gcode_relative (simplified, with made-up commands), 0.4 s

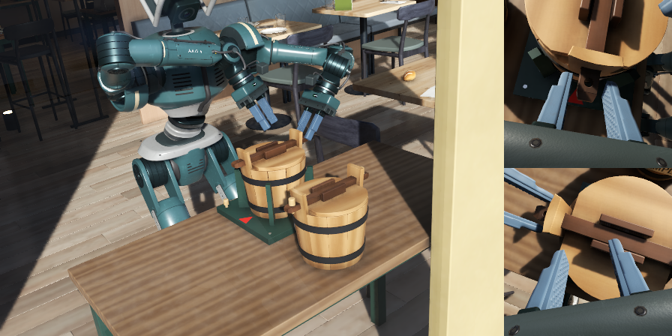R 425 27 254, 42 25 -87, 51 -86 0, 42. L 459 119 199, -1 -63 -77, -100 0 0, 32. Base. Camera 1582 -791 756, -77 49 -41, 58 81 -11

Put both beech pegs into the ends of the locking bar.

T1 G91 G1 X-44.8 Y-80.4 Z8.2 A-4.9 B6.6 C7.5 S27.6
T2 G91 G1 X-38.5 Y13.4 Z11.5 A9.6 B3.7 C13.5 S32.4
